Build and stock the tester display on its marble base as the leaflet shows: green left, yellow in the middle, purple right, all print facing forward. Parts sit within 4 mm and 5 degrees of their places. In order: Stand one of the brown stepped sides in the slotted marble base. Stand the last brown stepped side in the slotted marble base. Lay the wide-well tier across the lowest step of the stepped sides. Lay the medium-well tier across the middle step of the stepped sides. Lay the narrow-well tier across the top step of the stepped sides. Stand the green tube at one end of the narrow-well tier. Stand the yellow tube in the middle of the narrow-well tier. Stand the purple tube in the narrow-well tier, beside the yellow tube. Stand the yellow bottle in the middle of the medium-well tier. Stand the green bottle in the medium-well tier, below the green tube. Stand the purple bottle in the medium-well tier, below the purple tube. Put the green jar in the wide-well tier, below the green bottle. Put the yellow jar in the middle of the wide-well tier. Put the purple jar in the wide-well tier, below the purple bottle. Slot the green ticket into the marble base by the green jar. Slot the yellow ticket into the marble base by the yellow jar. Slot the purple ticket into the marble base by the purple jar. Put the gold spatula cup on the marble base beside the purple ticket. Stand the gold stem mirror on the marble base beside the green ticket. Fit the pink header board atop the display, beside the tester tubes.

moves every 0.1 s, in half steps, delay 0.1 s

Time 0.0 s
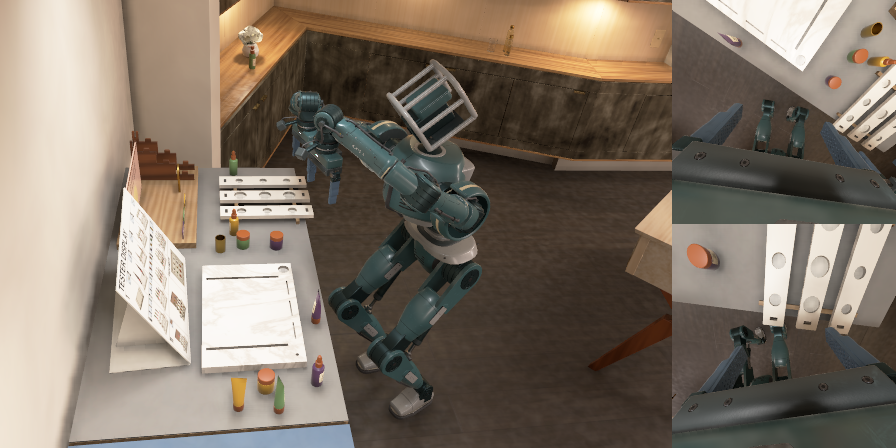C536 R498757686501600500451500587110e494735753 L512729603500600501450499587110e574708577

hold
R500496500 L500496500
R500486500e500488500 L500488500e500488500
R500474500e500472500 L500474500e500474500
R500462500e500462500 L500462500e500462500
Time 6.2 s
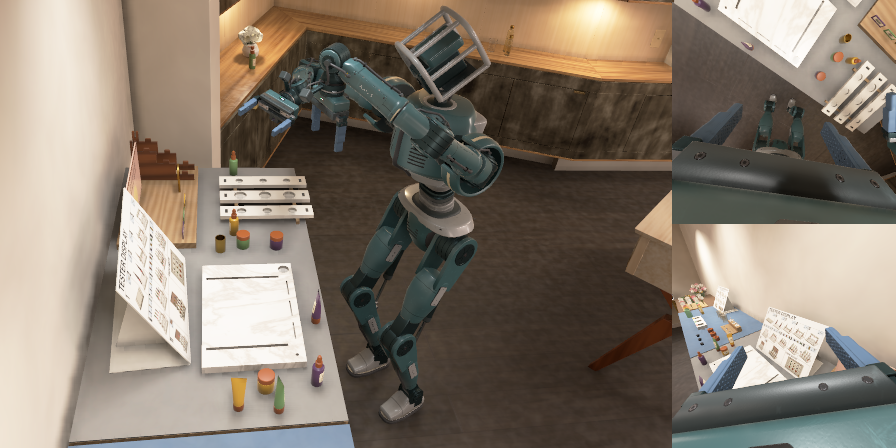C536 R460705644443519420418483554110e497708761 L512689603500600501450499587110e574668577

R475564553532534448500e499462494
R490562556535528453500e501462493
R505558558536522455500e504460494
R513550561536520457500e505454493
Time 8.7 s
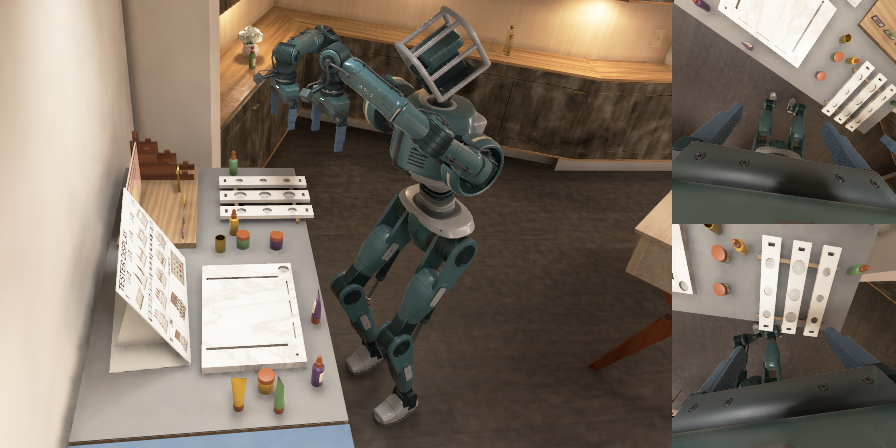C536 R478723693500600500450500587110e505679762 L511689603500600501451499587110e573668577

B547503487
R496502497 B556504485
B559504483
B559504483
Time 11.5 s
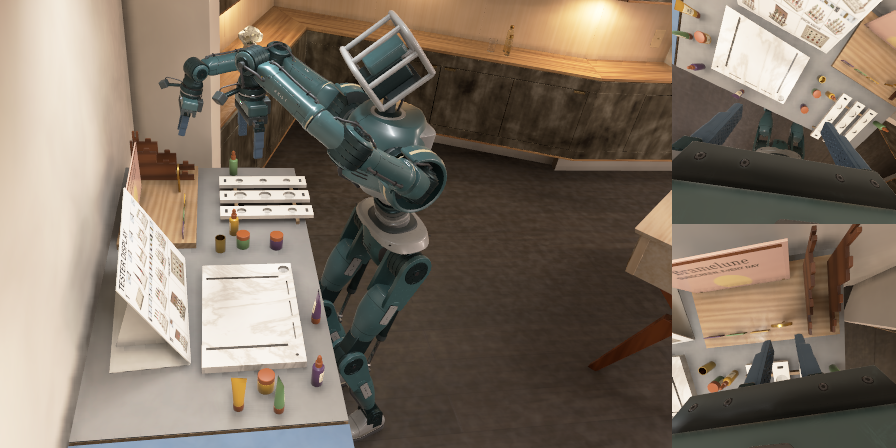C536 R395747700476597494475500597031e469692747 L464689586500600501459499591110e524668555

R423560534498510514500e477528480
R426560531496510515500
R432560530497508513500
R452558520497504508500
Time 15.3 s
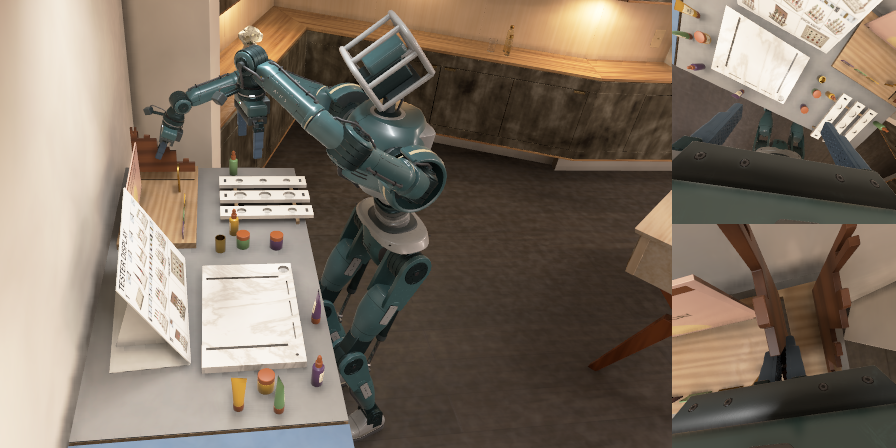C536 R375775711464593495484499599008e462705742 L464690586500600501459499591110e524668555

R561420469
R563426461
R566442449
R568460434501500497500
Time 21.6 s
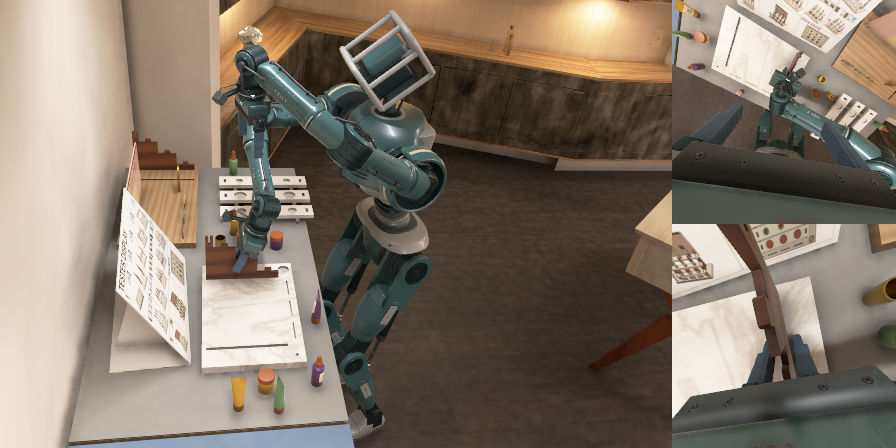C536 R455789588462592494484499599026e462705657 L464690586500600501459499591110e524668555

hold
hold
hold
R498468501
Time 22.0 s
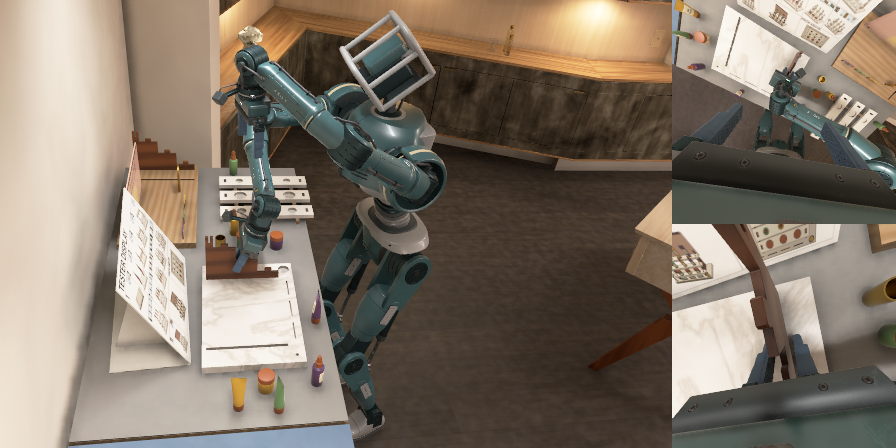C536 R455789588462592494484499599026e462705657 L464689586500600501459499591110e524668555

R498436501
R500410500
R496402506e499442521
R480412528501500502500e491442540
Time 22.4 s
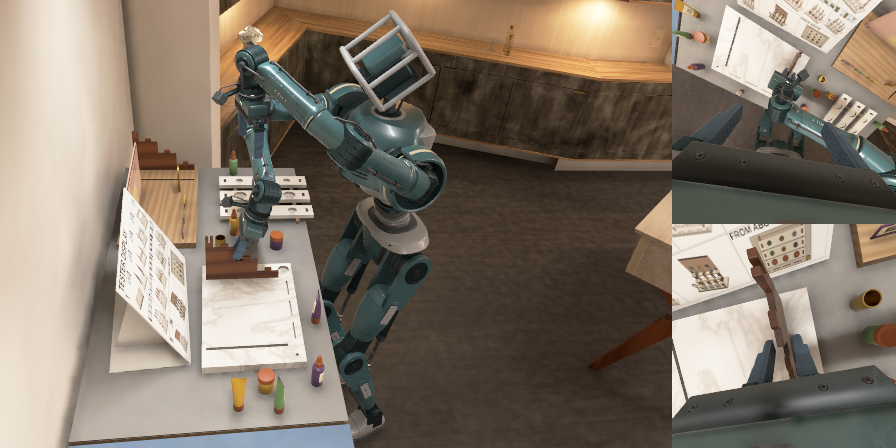C536 R454775588462592494484500599026e462699659 L464689586500600501459499591110e524668555

R465436556499500503504e480454562
R452464578499500503500e474466581
R442484590500500504500
R440496593
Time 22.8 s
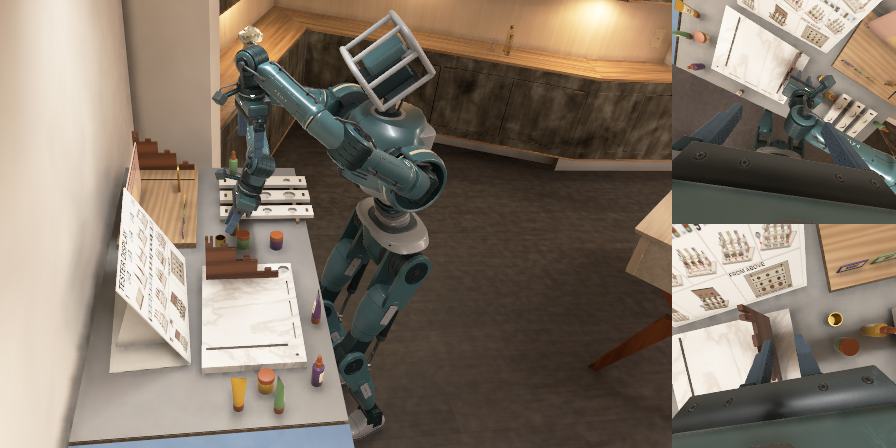C536 R446763601460592494484500599030e458689672 L464690586500600501459499591110e524668555

R440498593500500504500
R440498593500502504500e487492594
R440498593500502504500e495490592
R440496593500500504500
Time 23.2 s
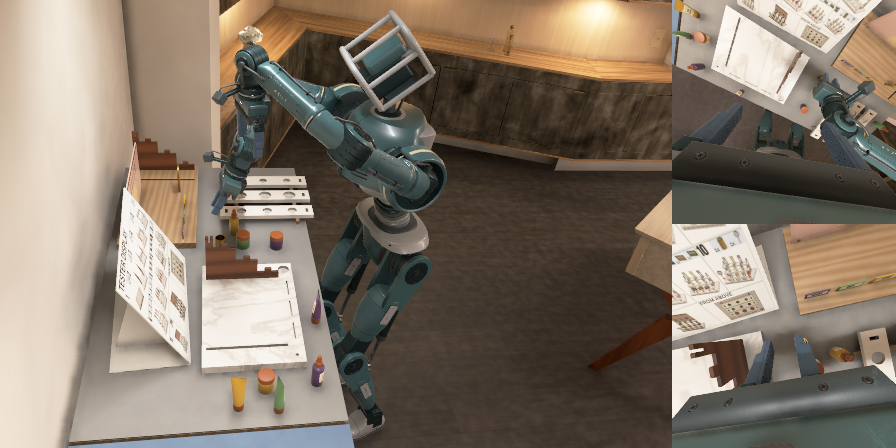C536 R434762621458590494484500599030e453687692 L464689586500600501459499591110e524668555

R440496593500500504500
R440496593500500504500
R441496592500500504500e515506587
R440496595500500504500e520506584
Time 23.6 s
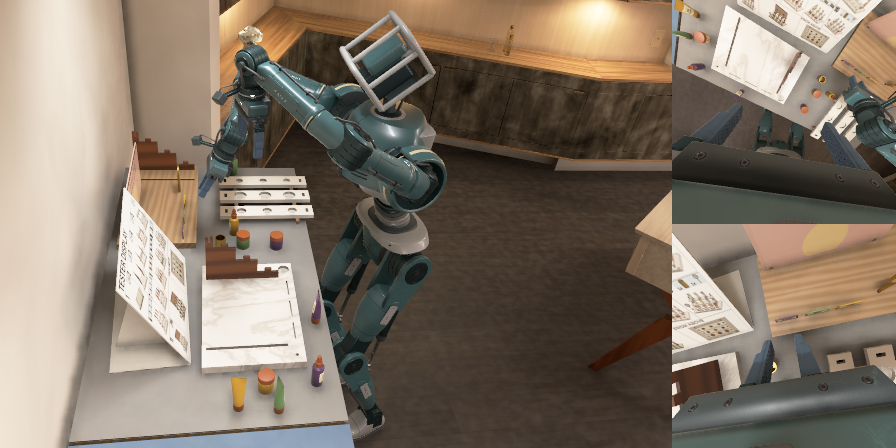C536 R421761641455589493484500599030e454688713 L464690586500600501459499591110e524668555

R441496592500500504500e523512580
R440496593500502504500e524516575
R440496593500502504500
R440494593500500504500e528532569
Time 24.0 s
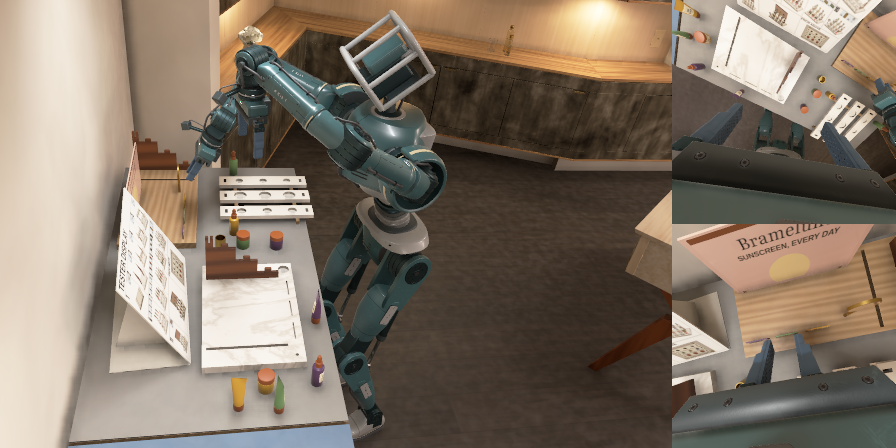C536 R409761661453588493484499599030e459690730 L464689586500600501459499591110e524668555

R440496595500500504500e530534563
R440496595500500504500
R440496593500500504500
R440496593500502504500
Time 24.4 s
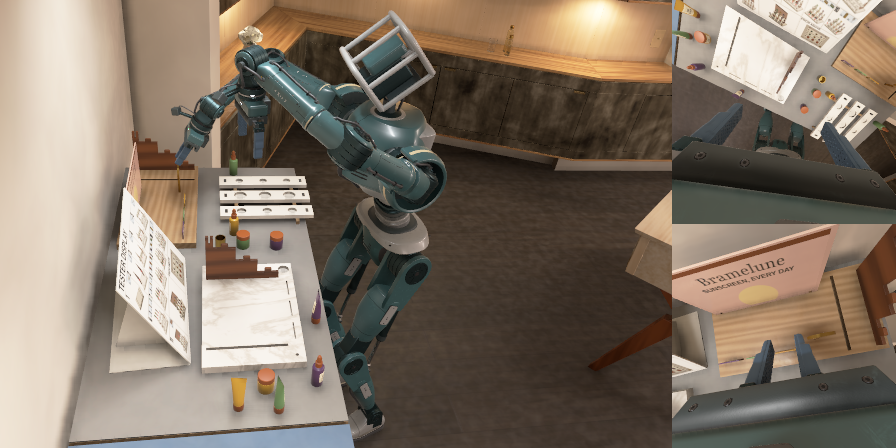C536 R396760681450586493484499599030e465697744 L464689586500600501459499591110e524668555

R440498593500502504500
R440500593500500504500
R440504593501500506500e513512518
R440508593499500507500e511506512
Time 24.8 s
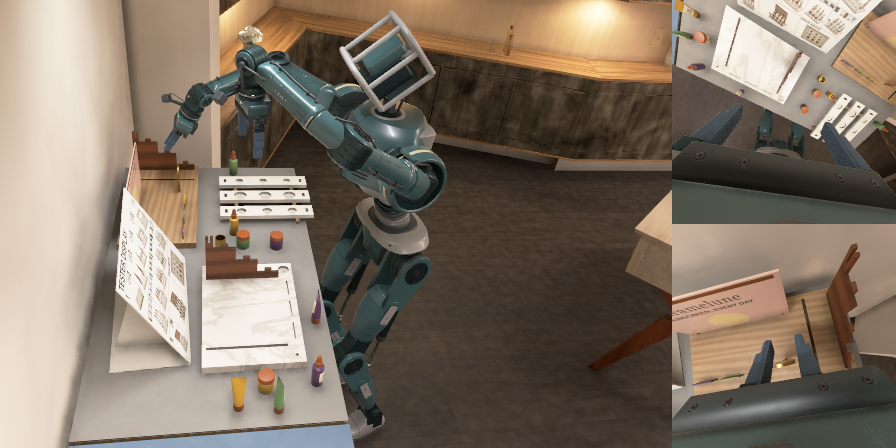C536 R383760702448585493484499599030e470701751 L464689586500600501459499591110e524668555

R441510592
R441512592500500504500
R443516587500500504500
R460528563
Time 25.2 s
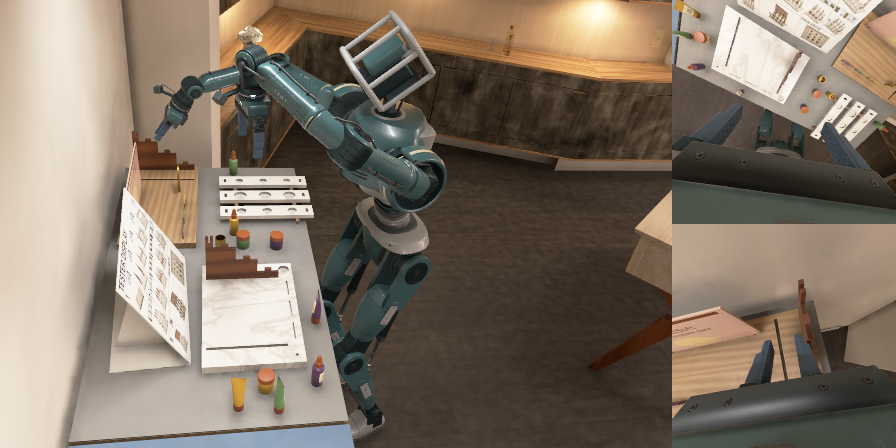C536 R371763721445583492484499599030e470703752 L464690586500600501459499591110e524668555

R476538537
R489528514501502502500
hold
R502500499501500502500
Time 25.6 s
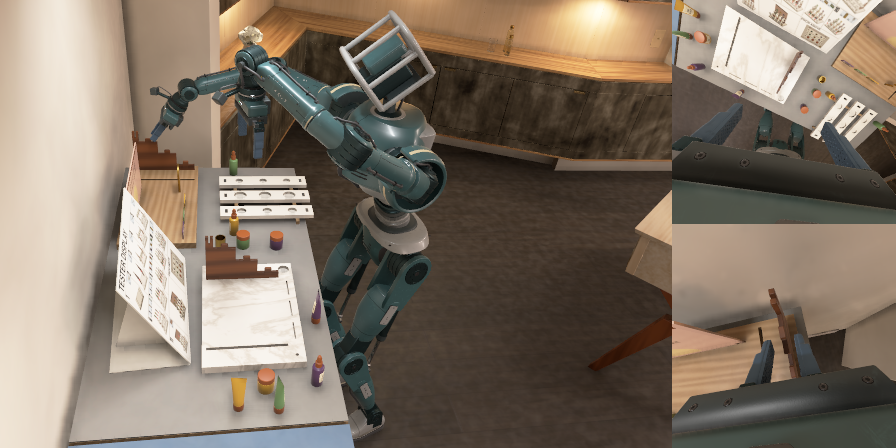C536 R366768729444583492484499599030e468706750 L464690586500600501459499591110e524668555

hold
hold
R500530500
R500560500
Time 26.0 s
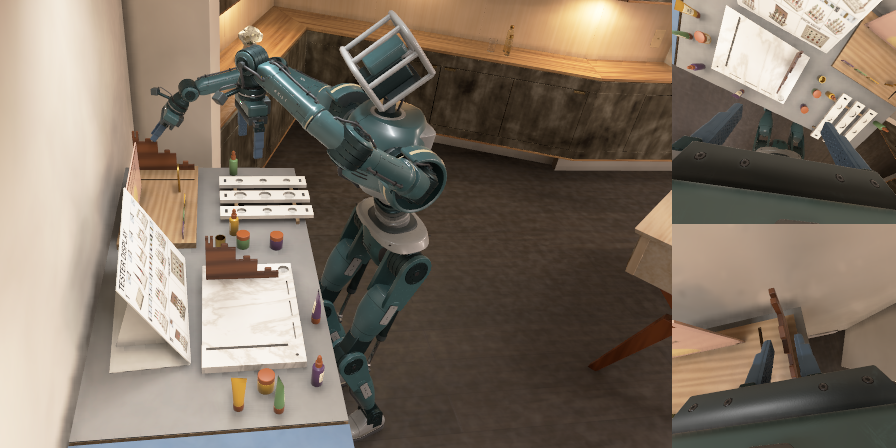C536 R367769729444582492484498599030e468706750 L464689586500600501459499591110e524668555

R500582500e487518484
R502586499
R502574499
R502554499
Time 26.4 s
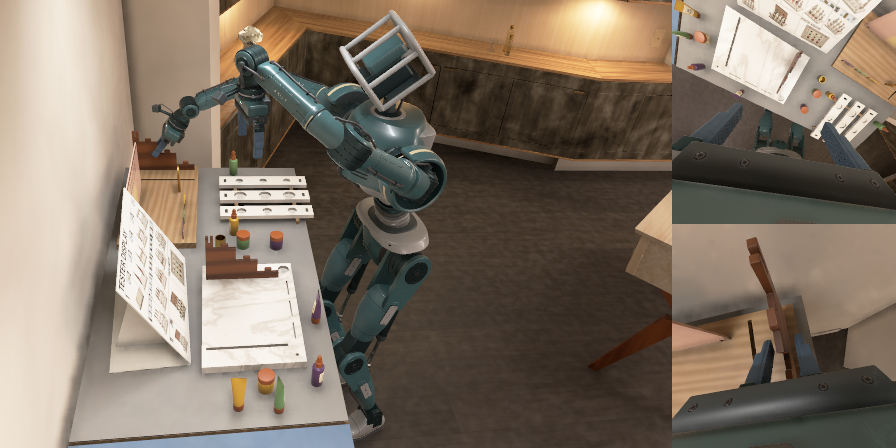C536 R367786729444583492484498599030e466710747 L464689586500600501459499591110e524668555

R501530502
hold
hold
R500498500499500498470
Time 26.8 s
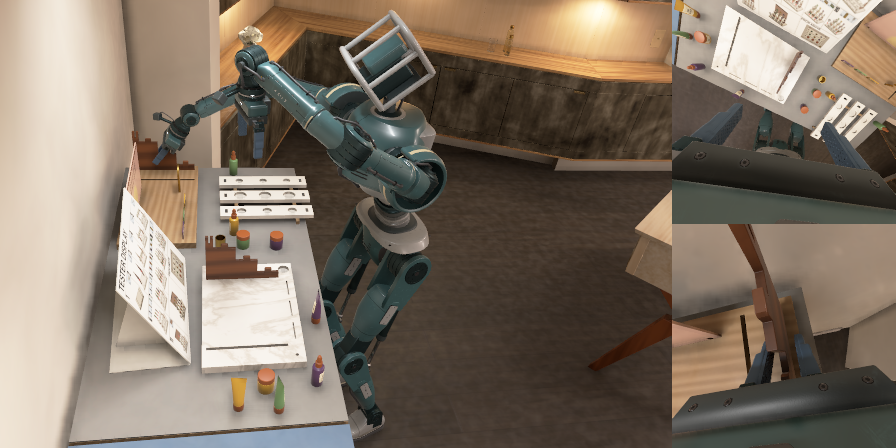C536 R367791729444582492484498599030e464714746 L464690586500600501459499591110e524668555

hold
hold
hold
hold
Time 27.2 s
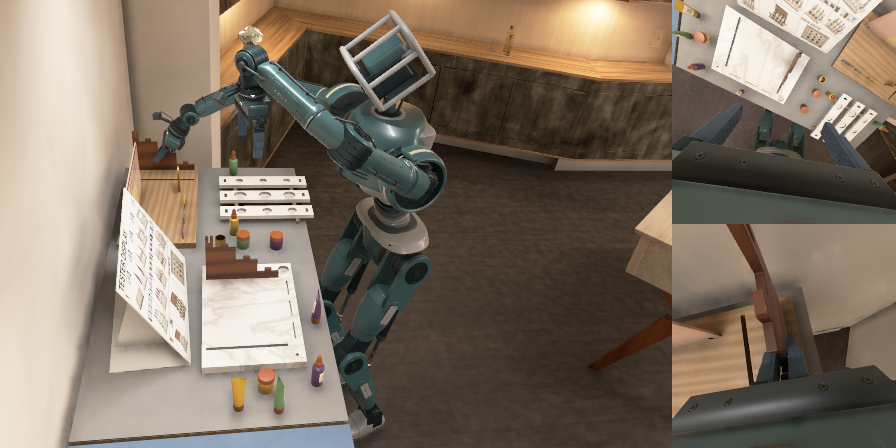C536 R367791729445583492484499599008e464714745 L464689586500600501459499591110e524668555

hold
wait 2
R500480500
R500462500
R500452500
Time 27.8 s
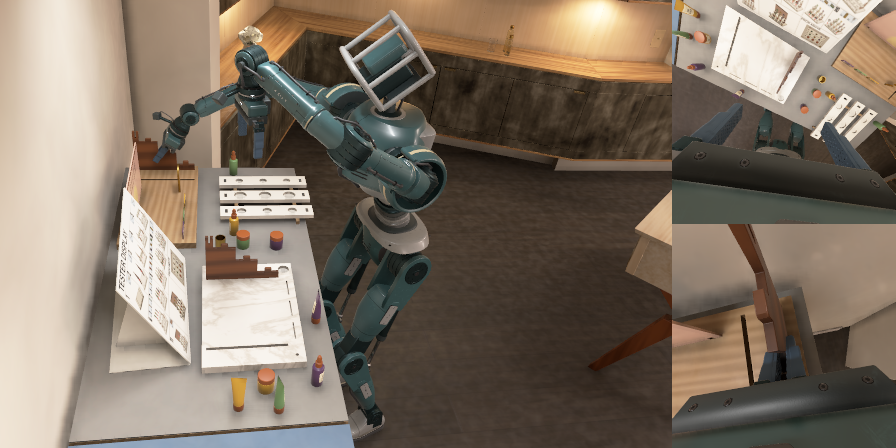C536 R367790729445583492484499599008e465713746 L464690586500600501459499591110e524668555

R500458500
R498474501
hold
hold
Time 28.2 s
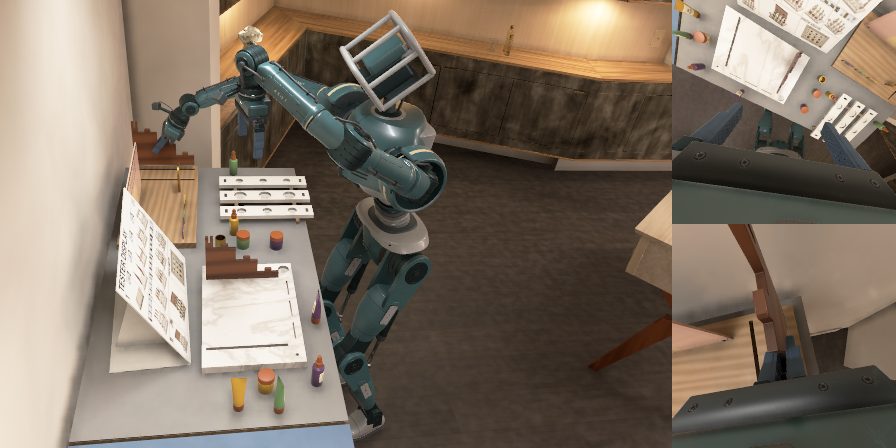C536 R367782729445583492484499599008e466710748 L464689586500600501459499591110e524668555

hold
R512480483
R522458464
R534442447
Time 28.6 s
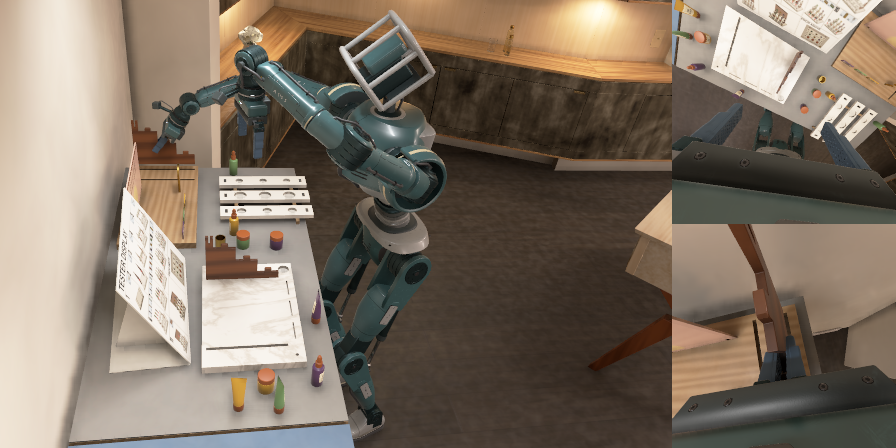C536 R368779726445583492484499599008e467710749 L464690586500600501459499591110e524668555

R540436437
R542434432
R543436429
R545440426
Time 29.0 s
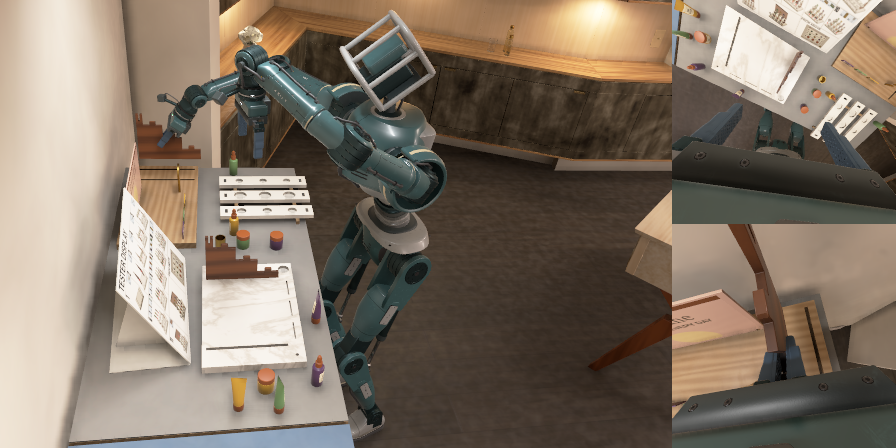C536 R376766713444583492484499599008e471705753 L464690586500600501459499591110e524668555

R549448424
R551464418
R554482412e487482482
R555498409e481482476
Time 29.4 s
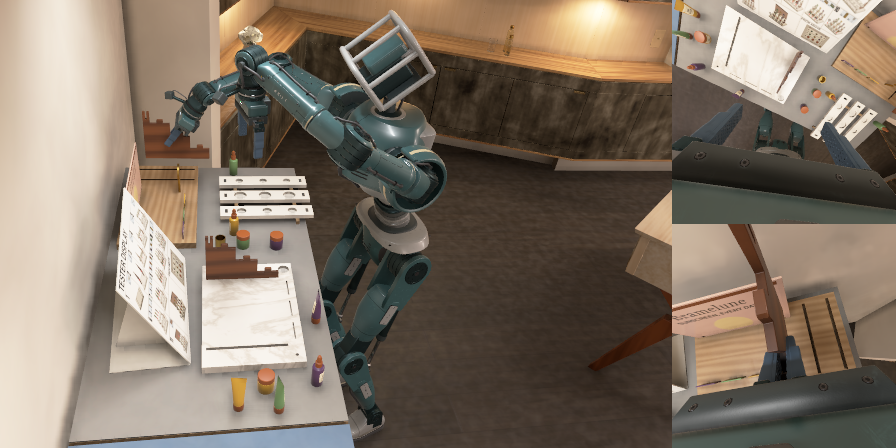C536 R387756696444583492485499599008e471702753 L464689586500600501459499591110e524668555

R554510412e476488470
R555524414e473490464
R551530418
R541530435
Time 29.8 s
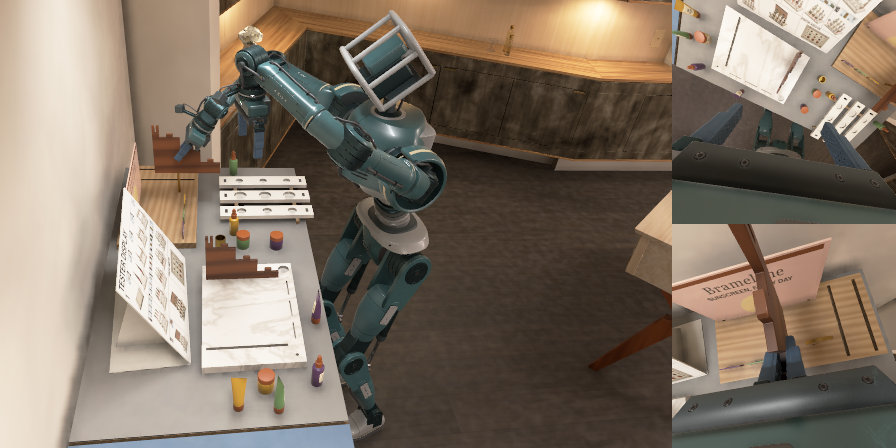C536 R398759677444582493485499599008e466699746 L464690586500600501459499591110e524668555

R530526453
R517516476
hold
hold
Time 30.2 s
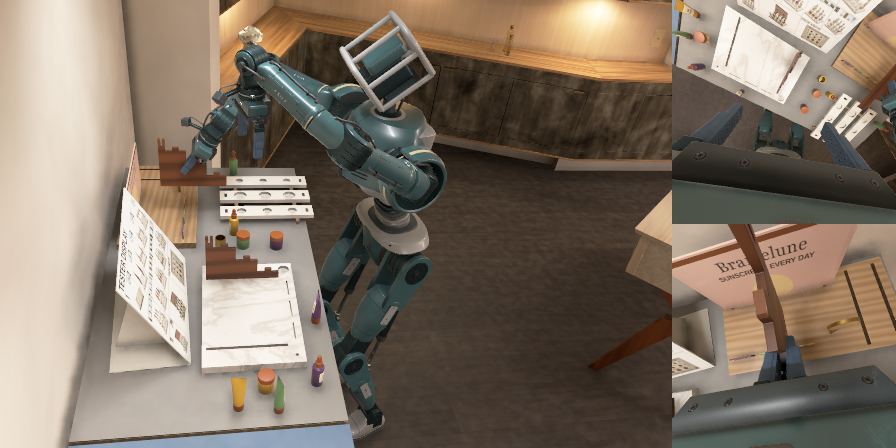C536 R403764669444582492485499599008e462700740 L464689586500600501459499591110e524668555

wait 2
R500500500
B499502499
B499505496
B499508493
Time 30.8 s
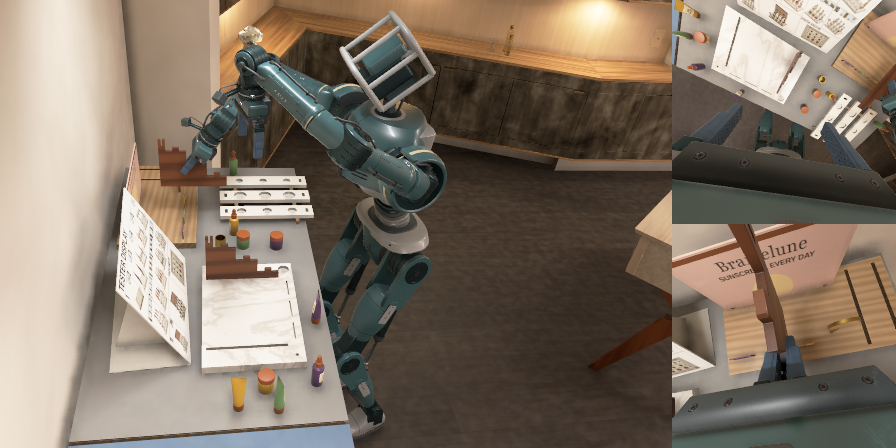C536 R404764669444582492485499599008e462700740 L464690586500600501459500591110e524668555

B499512491
B498515489
B498518486
B498521483
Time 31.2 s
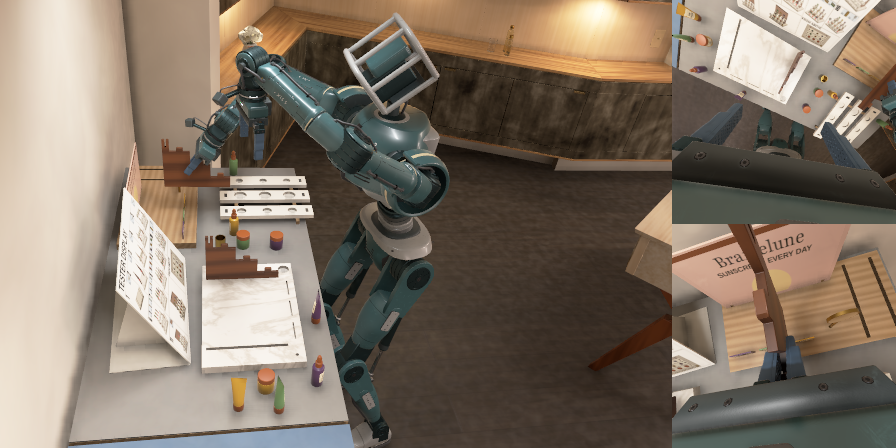C536 R407764669444582494488499599008e467700739 L465690584500600501462499592110e524668552

B498525481
B497527479
B497530477
B497532475
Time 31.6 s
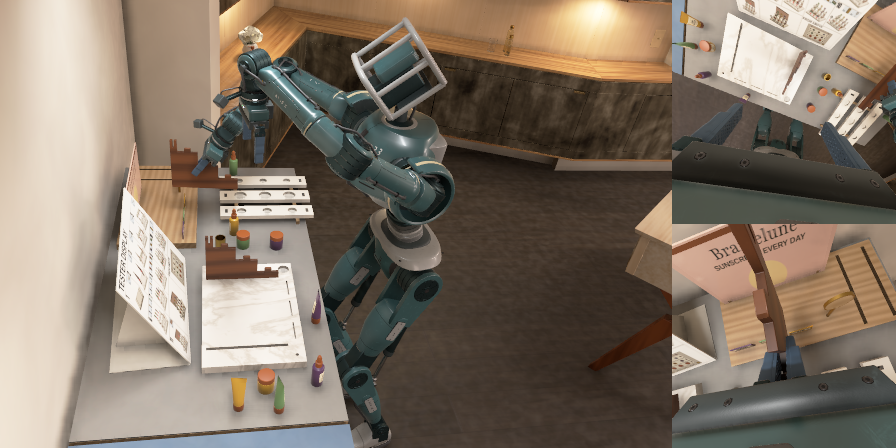C536 R414764669443582497493499600008e477700735 L467690581500600501467499595110e524668545

B497534473
B497535472
B497537471
B496538470
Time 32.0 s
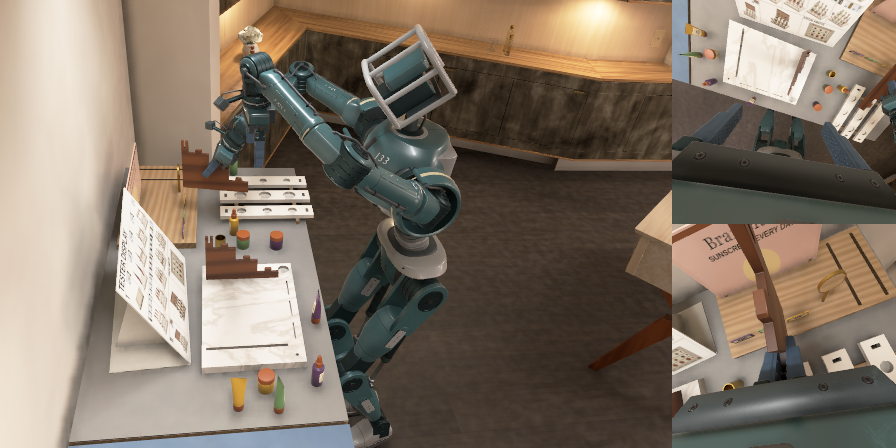C536 R423764668443582502502499600008e491700729 L468689576500600501475500597110e522668536

B496539470
B497539469
B497540469
B496540469
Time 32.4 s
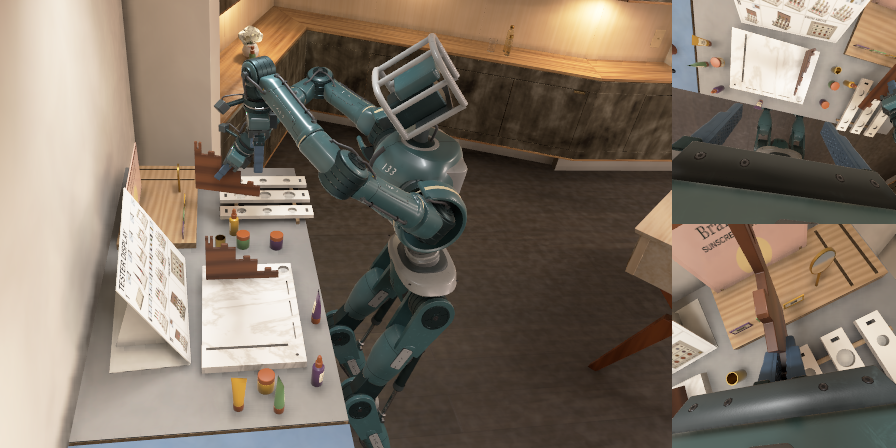C536 R433764666444582507511499599008e506700720 L470689570500600501484499599110e520668525

B496539470
B497538470
B497538470
B497536471
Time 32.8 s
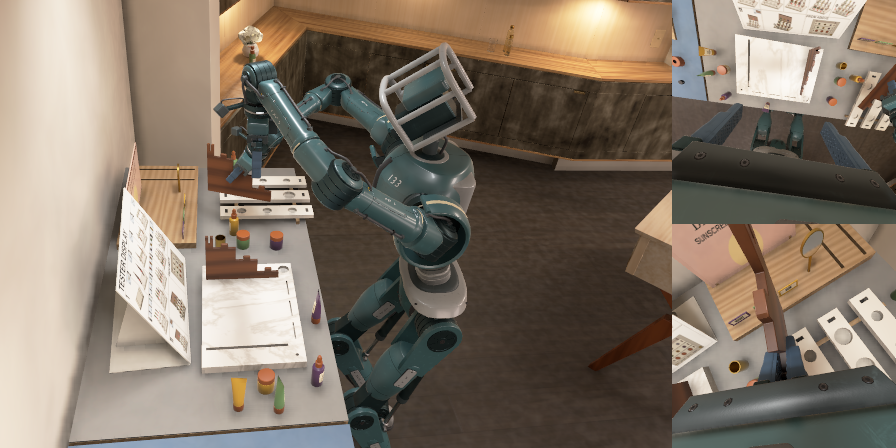C536 R443764662445582512520499598008e521700710 L471689564500600501493499600110e516668515

B497535473
B497533474
B497531476
B497528478
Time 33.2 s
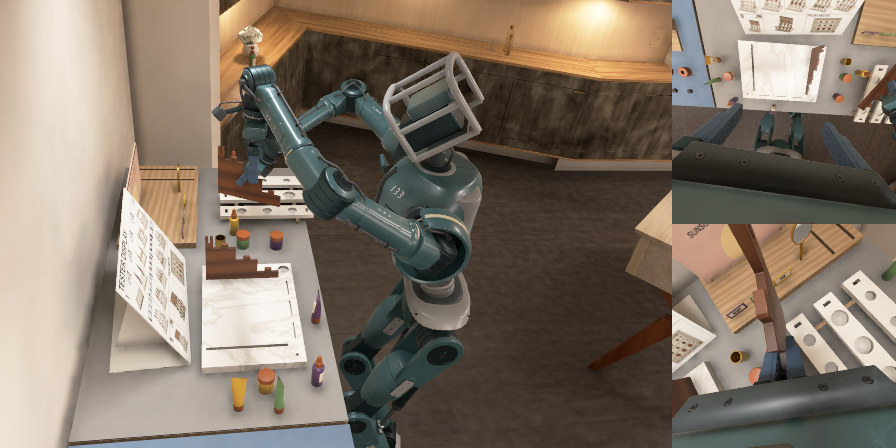C536 R451764659446582517528499596008e533700700 L471689558500600501501499600110e512668506

B497526480
B497523481
B498520484
B498517487
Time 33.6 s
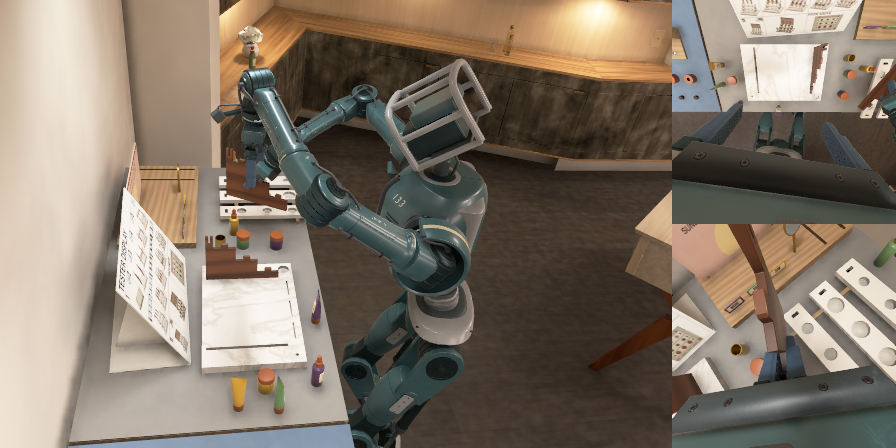C536 R457764656447582520533499594008e542700692 L471689555501600501507499600110e509668499

B499514489
B499511492
B499507495
B499503497
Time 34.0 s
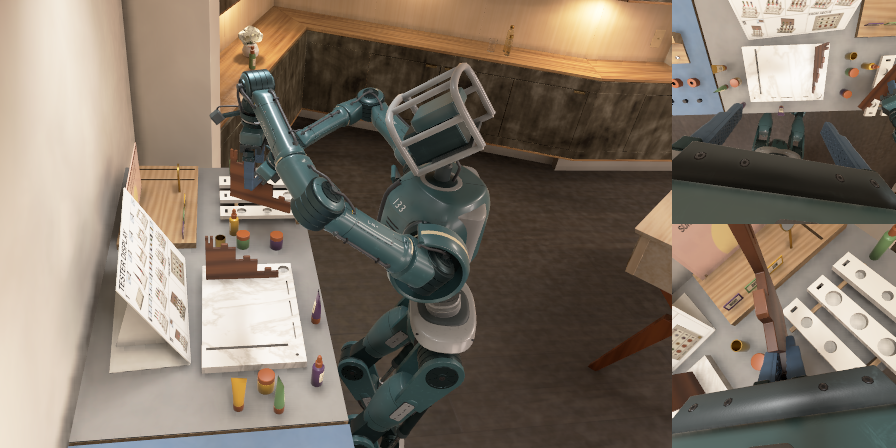C536 R460764654447582521536499593008e546700687 L471690552501600501510499599110e507668496

hold
hold
hold
hold
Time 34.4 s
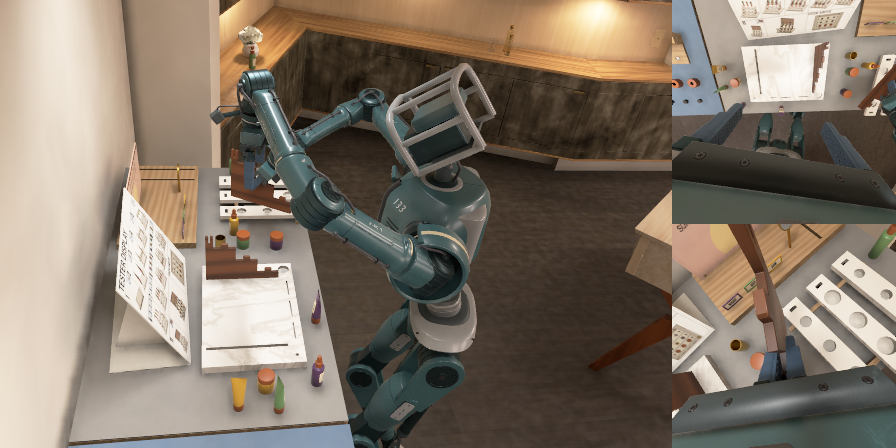C536 R460764655448582521536499593008e547700687 L471690553501600500511499599110e507668495

hold
hold
R502492472500496500500
R502484441500494500500
R503478413500490500500
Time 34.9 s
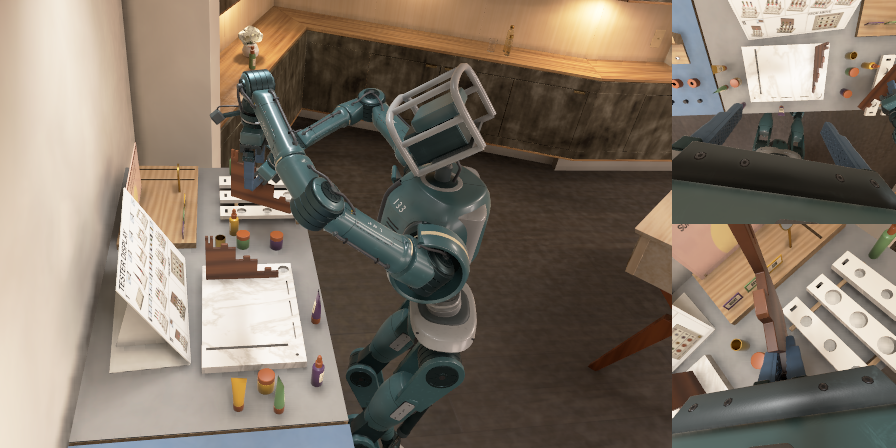C536 R460763653447582521535499593008e546699686 L471689553501600500511499599110e507668495

R504478397499488498500e453476465
R503478391499486498500e447474457
R503478391500488500500e447474453
R506480392500488500500
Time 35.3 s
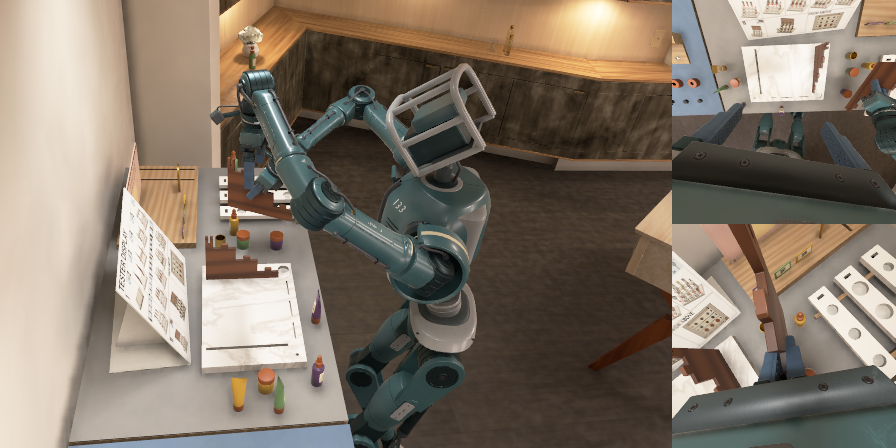C536 R461758632446583516528499596008e537695679 L471689553501600500511499599110e507668495

R503478391500486500500
R502478394499488498500
R503480391499488498500e450480431
R506486392500486500500e454478427
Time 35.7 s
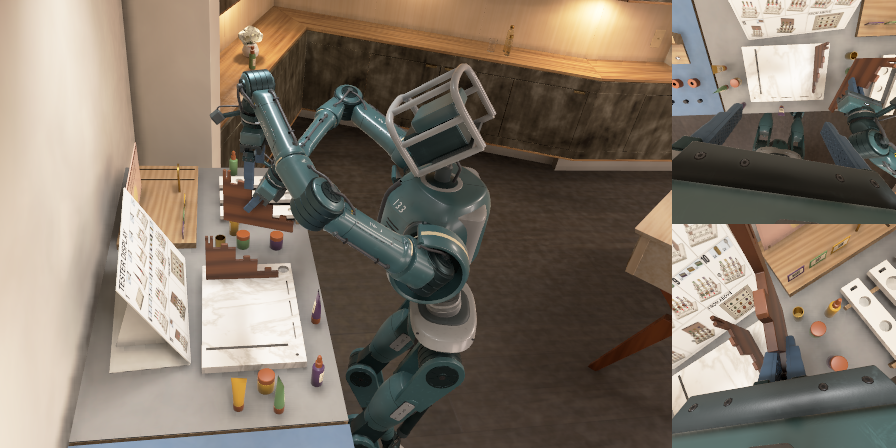C536 R461754609445583512519499598008e525691667 L471689553501600500511499599110e507668495

R503490391500486500500
R505500390500486500500
R503512391500488500500
R503526395498488501500e465510417
